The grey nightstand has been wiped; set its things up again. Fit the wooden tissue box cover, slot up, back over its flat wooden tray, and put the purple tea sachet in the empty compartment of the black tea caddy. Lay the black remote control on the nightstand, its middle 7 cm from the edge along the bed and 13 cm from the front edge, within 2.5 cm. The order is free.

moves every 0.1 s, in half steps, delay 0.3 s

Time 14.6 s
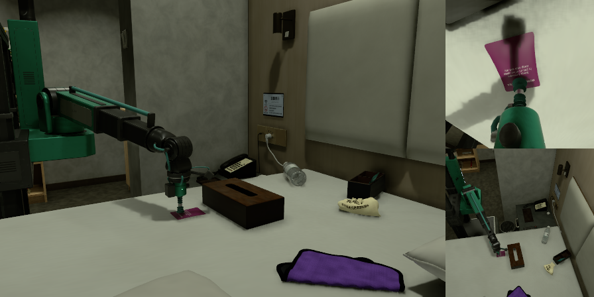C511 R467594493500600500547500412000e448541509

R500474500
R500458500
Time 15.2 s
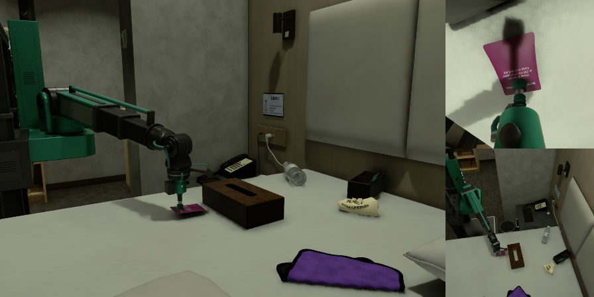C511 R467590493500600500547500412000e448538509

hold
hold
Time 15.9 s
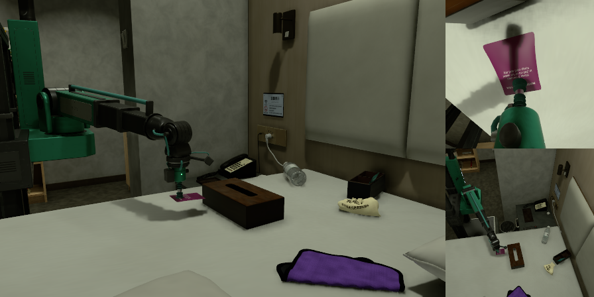C511 R466582493500600500547500412000e448531509

R571440526491480490500
R596454534486474487500
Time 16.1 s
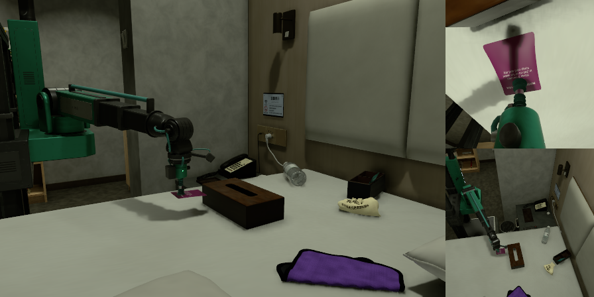C511 R468578493500600500547500412000e449528509

R612470538481468484500
R614478539479464483500
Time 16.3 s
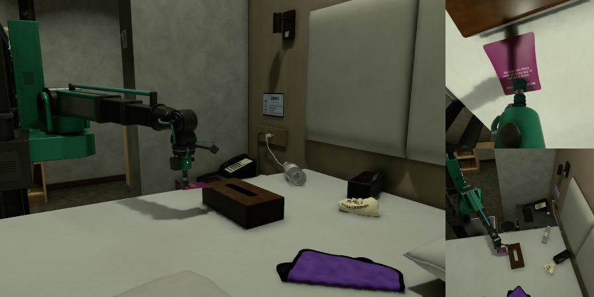C511 R472572495501600498550498414000e452522511

R615480541476460482500
R615480541474460482500
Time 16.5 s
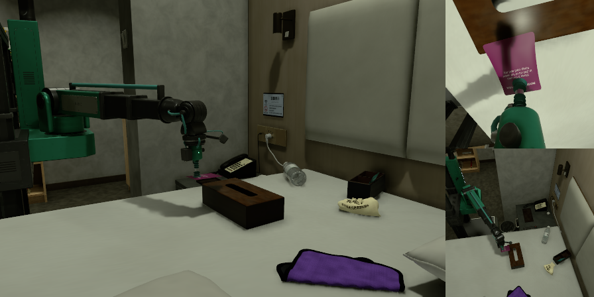C511 R482567498506600494558491419000e459518516

R617480540468458482500
R617482540464456483500
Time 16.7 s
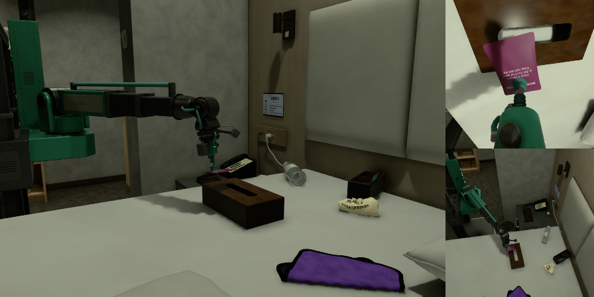C511 R495564503513598487568482429000e467516522

R613484539461456486500
R615482541459456486500
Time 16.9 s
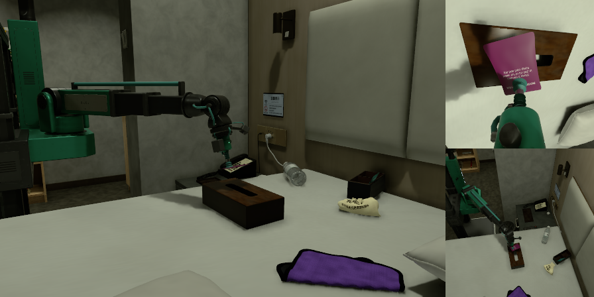C511 R507562507522596481576471441000e474516528

R615482541456456489500
R613482539454458492500
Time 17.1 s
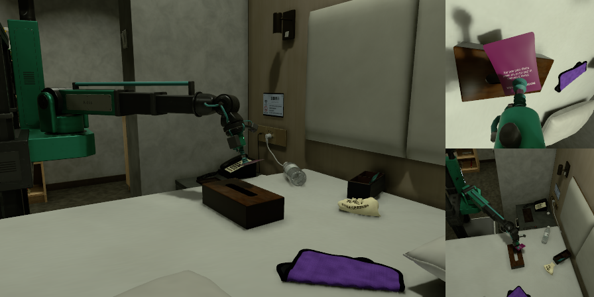C511 R520560511532591473582459459000e482516535

R614480539450462493500
R614480539448464494500
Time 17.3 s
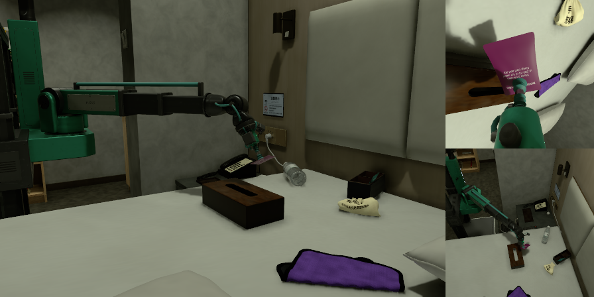C511 R532558516541584465585451480000e489517542

R613482539449466495500
R613484539449470495500
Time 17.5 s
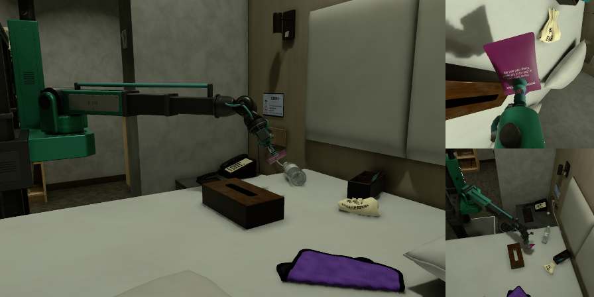C511 R545556520549577459585447503000e497519548

R617482540448472498500
R615482541448476500500
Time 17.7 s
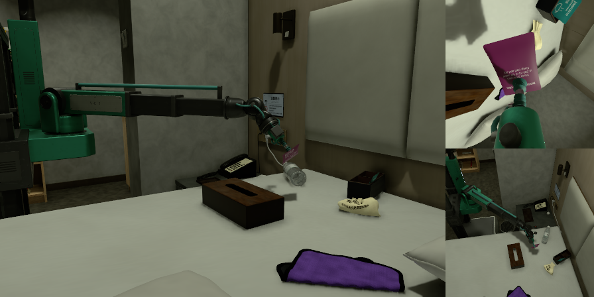C511 R557554524557567452582448524000e506521555

R615482541448480500500
R614482539452484499500
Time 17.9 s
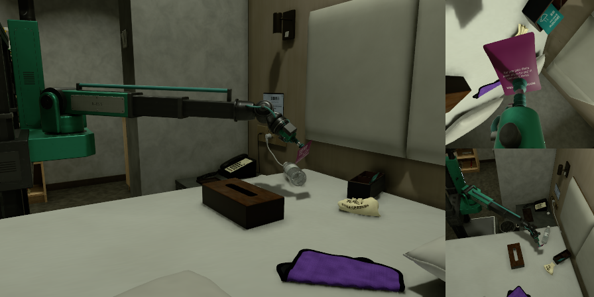C511 R569552529564556447577453543000e514524560

R615482541454486500500
R613486539459490501500
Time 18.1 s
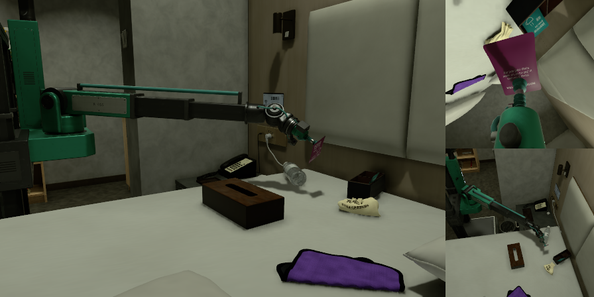C511 R582550533569546443573463558000e524526566

R615492541463492502500
R610504536469494502500
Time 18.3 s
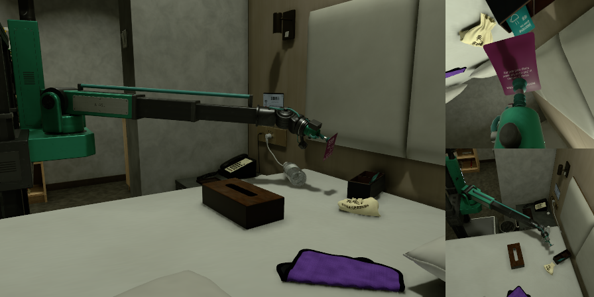C511 R594548538572535440569475568000e535530571

R587528530482496501500
R560550521492498500500
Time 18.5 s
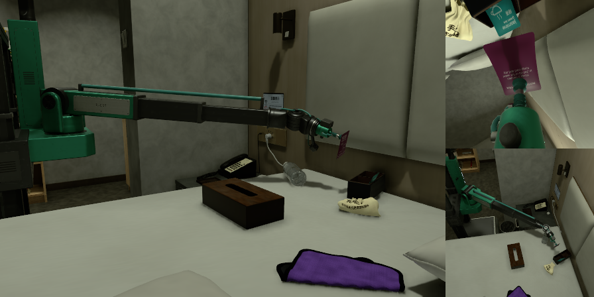C511 R607546542575525438566486574000e546532575

R528550511
R509536504
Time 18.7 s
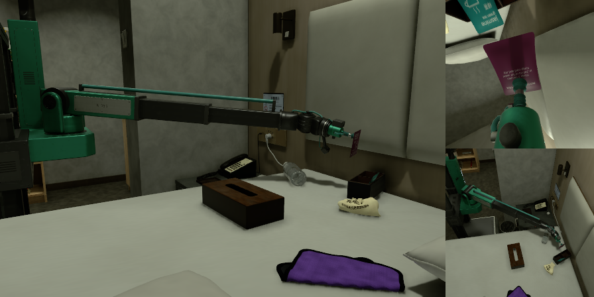C511 R618546546576519438564496577000e557535579

R500522500
R500512500
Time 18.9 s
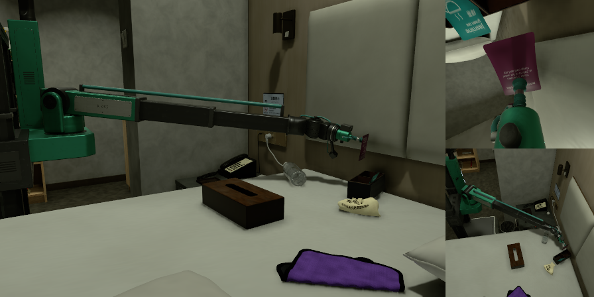C511 R625552548576517437564499577000e564541581

R500504500
hold
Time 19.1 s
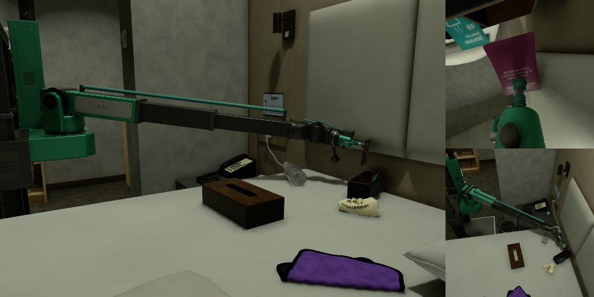C511 R627556549576517438564499577000e565545582

hold
R506512498
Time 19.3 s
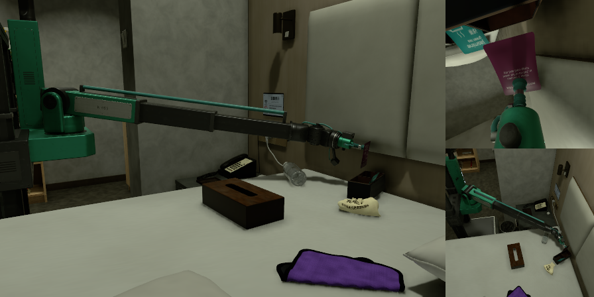C511 R627557549576517438563499577000e565546582

R511526495504502501500
R516540491510502506500
R518544489514500513500
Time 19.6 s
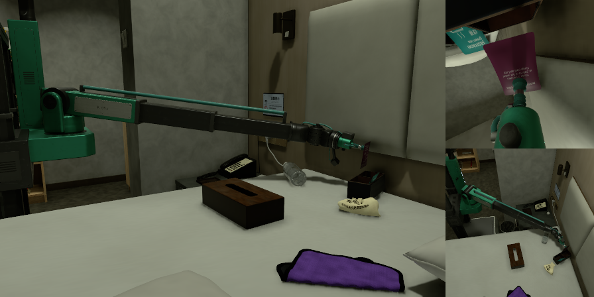C511 R627557549576517438563499577000e565546582

R515542487516500520500
R513540488520500526500
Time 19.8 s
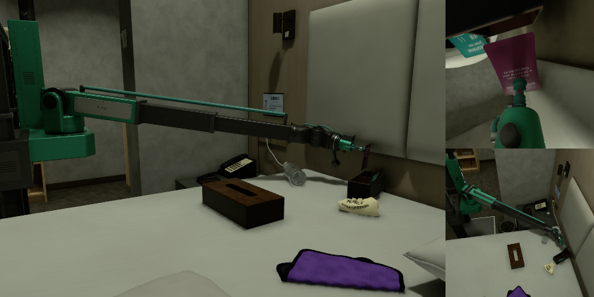C511 R628560548576518437564498577000e566548581

R513538488522500527500
R514536490522498527500
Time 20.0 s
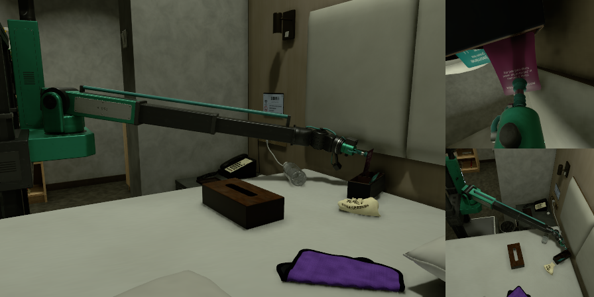C511 R630565547575524438564497577000e569550580

R512534490521498523500
R510530491517500518500
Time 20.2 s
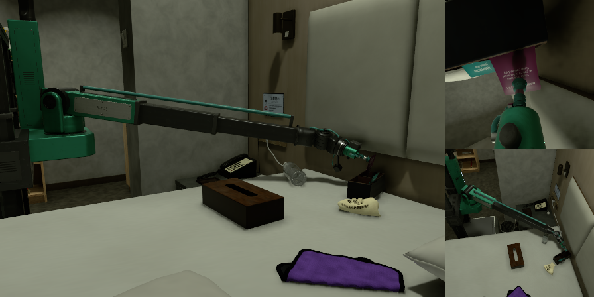C511 R631569546572535440565497576000e572549578

R509526493510500514500
R507520496507500509530
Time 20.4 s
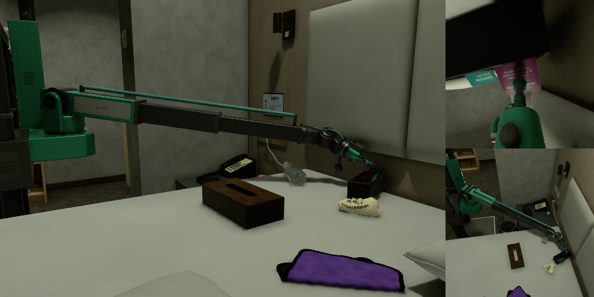C511 R633573545569546444564498576000e575547575

R503512497504500505500
hold
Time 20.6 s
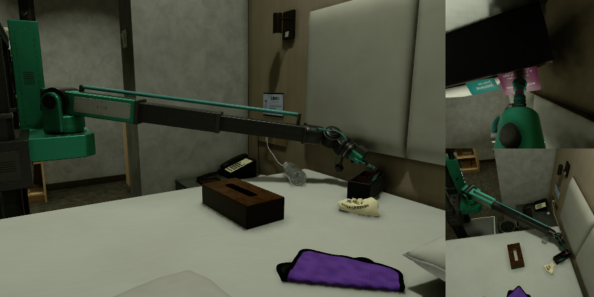C511 R634576544565555447564497576000e578547573

hold
hold
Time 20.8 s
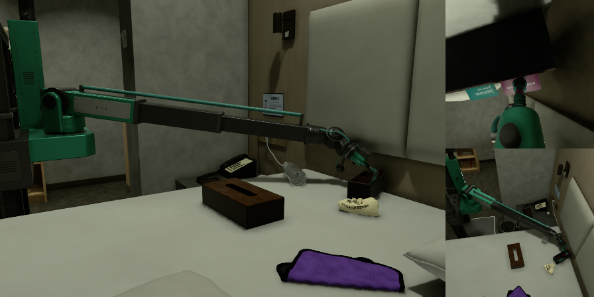C511 R634579543563558449564497576000e579547572

hold
hold
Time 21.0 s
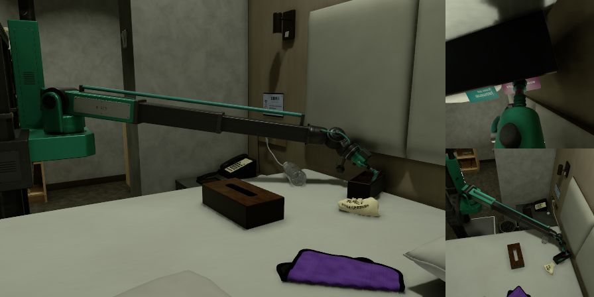C511 R635579543563559449564498576040e580547571

hold
R500482500
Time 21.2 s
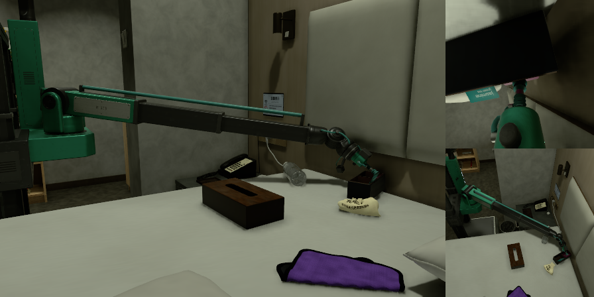C511 R635579543563559449564498576040e580547571

R498462499502500499500
R484442494508504498500
R463430487516510498500
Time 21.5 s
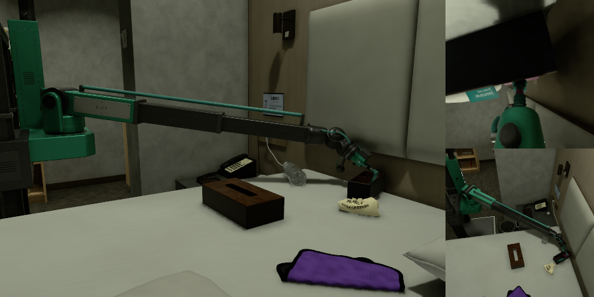C511 R635579543563559449564498576040e580547571

R431434475524518497500
R401452463532524497500
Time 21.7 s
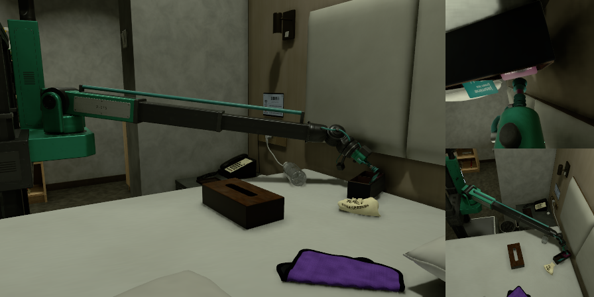C511 R634575543563559449564497576040e580544571

R386472457539530498500
R380486456543536497500
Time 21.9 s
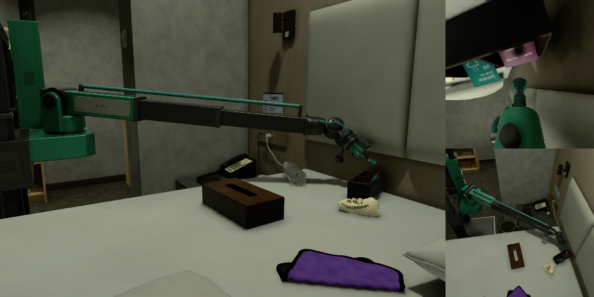C511 R631568542562561451567492574040e577536569

R380494456545540498500
R383496458546544500500
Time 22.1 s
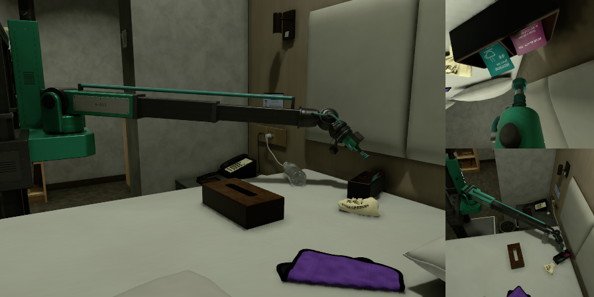C511 R621563538558566453573484567040e568529565

R383498458546548502500
R383500458547552504500
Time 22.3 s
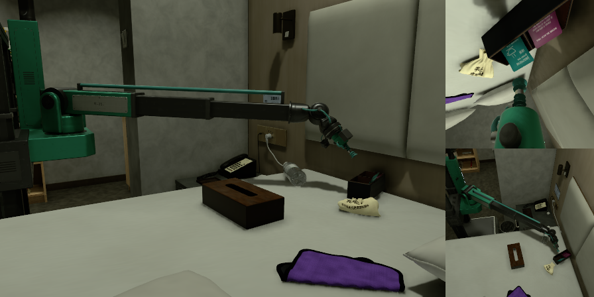C511 R608561533553573457581473553040e558525559

R384500457543552505500
R384498457539554508500
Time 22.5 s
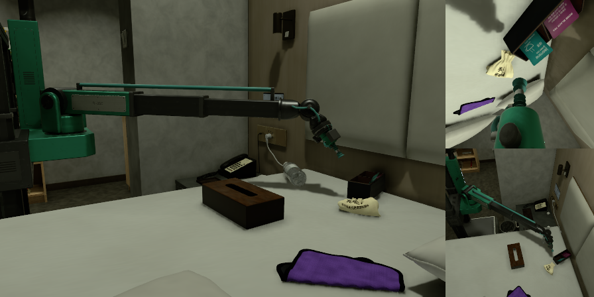C511 R595560529547580462587465534040e548521553

R385498459538556508500
R382500456534558511500
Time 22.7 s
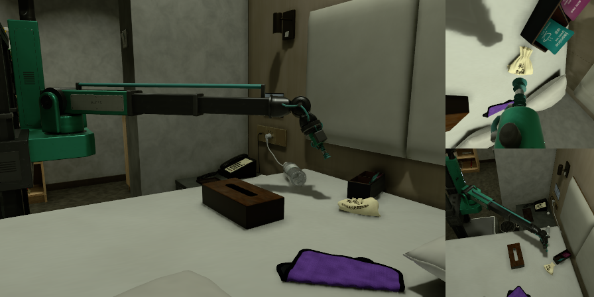C511 R582560524539586468592462511040e539518547

R380500456531556514500
R383498458529554515500
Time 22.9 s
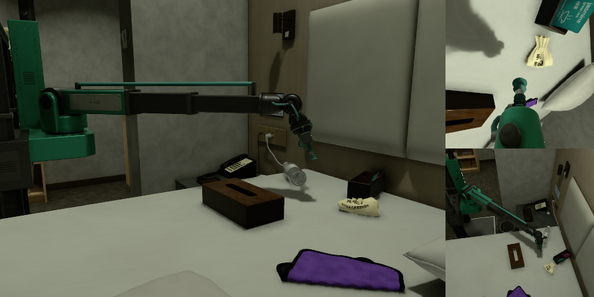C511 R570560520531591474592465486040e531516540

R380498456525552514500
R380500454521548515500
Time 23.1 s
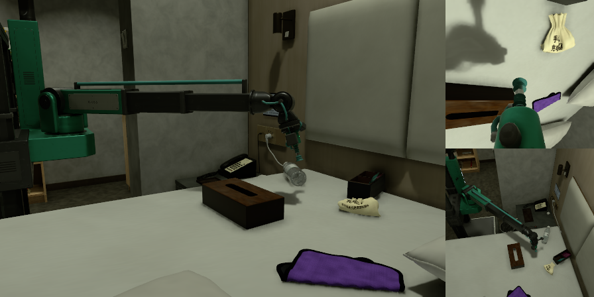C511 R557560515523595481588471462040e522514533

R378500457517544516500
R385498459514536513500
